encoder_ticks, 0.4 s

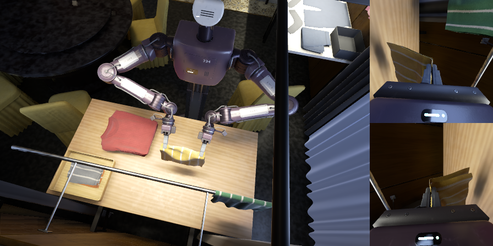R joints 74 51 -104 127 -13 -71 21, 511 -95 1156, 84 7 -53, -53 0 -85, 3. L joints 82 52 -113 128 -9 -68 23, 510 106 1156, 85 -8 -52, 53 1 85, 3. Torso joints 940. Base. Camera 905 52 2265, -45 -6 -89, -21 98 4
2887,2626,867,3497,1904,1245,2286,3,2979,2638,761,3507,1942,1275,2315,3,940,0,0,2048

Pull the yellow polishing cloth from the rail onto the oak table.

2886,2623,868,3494,1904,1245,2286,6,2980,2639,760,3506,1943,1276,2314,5,940,0,0,2048
